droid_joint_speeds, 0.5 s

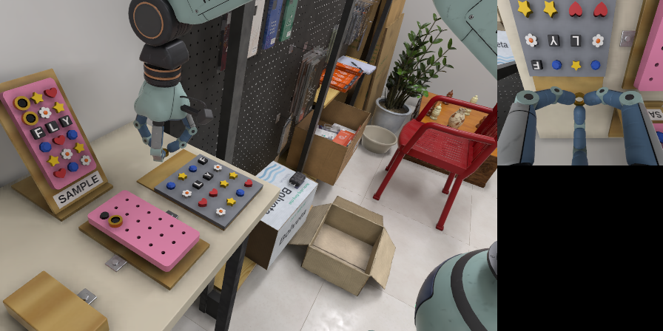R joints -25 45 72 -3 56 -51, 545 258 57, -1 1 -100, 22 98 1, 15, tips 0 -17 133, 12 8 133, -13 7 133. Torso joints 277. Base. Camera 71 549 464, 52 -60 -60, -67 -73 15

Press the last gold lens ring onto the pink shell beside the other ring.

[-0.33, 0.04, -0.07, -0.04, 0.05, 0.35, 1.00, 0.000, 0.000, 0.000, 0.000, 0.000, 0.000, 0.000, 0.000, 0.000, 0.000, 0.000, 0.000, 0.000]
